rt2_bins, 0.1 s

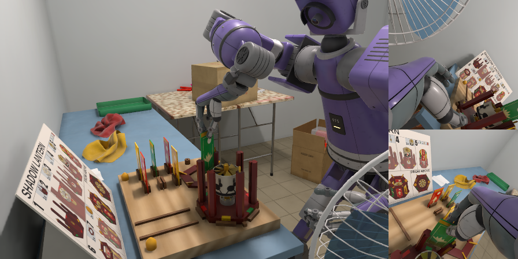R 497 -5 235, 14 -1 -99, 44 -90 7, 0, tips 15 39 124, 23 51 125, 7 52 125, -10 43 56. L 340 229 113, 57 -82 -7, -81 -57 11, 70, tips 15 -4 124, 21 -89 126, 4 -89 125, -12 -90 122. Base. Camera 777 644 486, -33 -89 -32, -93 37 -5

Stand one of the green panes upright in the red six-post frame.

0 128 128 114 128 128 128 255 128 128 128 128 129 128 128 128 128 128 128 128 128 128 128 128 128 128 70 128 128 128 128 128 128 128 128 128 128 128 128 128 128 128
